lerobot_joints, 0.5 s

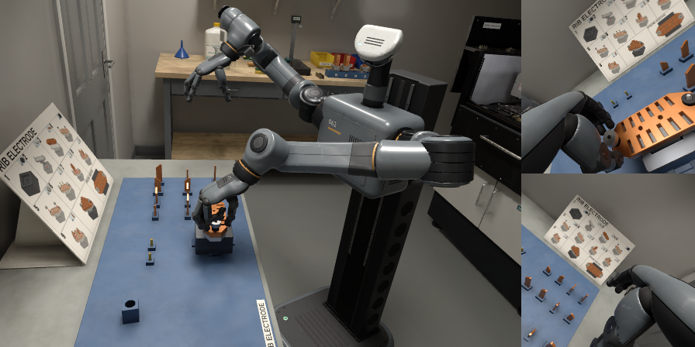R joints 74 105 -36 115 -87 92 -130, 453 -280 306, 0 0 -100, 95 -30 0, 96, tips 17 -13 122, 29 106 123, 6 107 125, -18 107 121. L joints 101 70 -96 119 69 -54 66, 595 92 123, -1 0 -100, -96 26 1, 35, tips 17 -19 124, 26 -70 124, 6 -70 124, -13 -40 66. Torso joints 585. Base. Camera 938 779 650, -49 -74 -45, -85 51 9
{"right_j1.pos": 74.1, "right_j2.pos": 105.0, "right_j3.pos": -35.8, "right_j4.pos": 114.6, "right_j5.pos": -87.1, "right_j6.pos": 92.1, "right_j7.pos": -129.6, "right_grip.pos": 100, "right_thumb_x.pos": 16.9, "right_thumb_y.pos": -12.7, "right_thumb_z.pos": 121.9, "right_index_x.pos": 29.1, "right_index_y.pos": 106.0, "right_index_z.pos": 123.5, "right_middle_x.pos": 5.6, "right_middle_y.pos": 107.0, "right_middle_z.pos": 124.6, "right_ring_x.pos": -18.0, "right_ring_y.pos": 106.8, "right_ring_z.pos": 121.1, "left_j1.pos": 100.5, "left_j2.pos": 69.8, "left_j3.pos": -95.9, "left_j4.pos": 119.4, "left_j5.pos": 69.4, "left_j6.pos": -53.5, "left_j7.pos": 66.0, "left_grip.pos": 37, "left_thumb_x.pos": 16.9, "left_thumb_y.pos": -18.7, "left_thumb_z.pos": 123.8, "left_index_x.pos": 25.7, "left_index_y.pos": -70.3, "left_index_z.pos": 124.3, "left_middle_x.pos": 5.6, "left_middle_y.pos": -70.5, "left_middle_z.pos": 124.3, "left_ring_x.pos": -13.1, "left_ring_y.pos": -40.1, "left_ring_z.pos": 66.2, "t1.pos": 585.1, "forward.pos": 0.0, "left.pos": 0.0, "turn_left.pos": 0.0}

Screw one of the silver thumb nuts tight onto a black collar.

{"right_j1.pos": 74.2, "right_j2.pos": 105.0, "right_j3.pos": -35.8, "right_j4.pos": 114.6, "right_j5.pos": -87.1, "right_j6.pos": 92.2, "right_j7.pos": -129.6, "right_grip.pos": 100, "right_thumb_x.pos": 16.8, "right_thumb_y.pos": -12.7, "right_thumb_z.pos": 121.9, "right_index_x.pos": 29.1, "right_index_y.pos": 105.9, "right_index_z.pos": 123.5, "right_middle_x.pos": 5.6, "right_middle_y.pos": 107.0, "right_middle_z.pos": 124.6, "right_ring_x.pos": -18.0, "right_ring_y.pos": 106.8, "right_ring_z.pos": 121.1, "left_j1.pos": 106.2, "left_j2.pos": 50.9, "left_j3.pos": -96.8, "left_j4.pos": 108.7, "left_j5.pos": 76.9, "left_j6.pos": -91.3, "left_j7.pos": 124.0, "left_grip.pos": 30, "left_thumb_x.pos": 17.0, "left_thumb_y.pos": -23.9, "left_thumb_z.pos": 123.3, "left_index_x.pos": 25.8, "left_index_y.pos": -69.5, "left_index_z.pos": 124.3, "left_middle_x.pos": 5.6, "left_middle_y.pos": -69.2, "left_middle_z.pos": 124.4, "left_ring_x.pos": -13.1, "left_ring_y.pos": -40.1, "left_ring_z.pos": 66.4, "t1.pos": 584.2, "forward.pos": 0.0, "left.pos": 0.0, "turn_left.pos": 0.0}
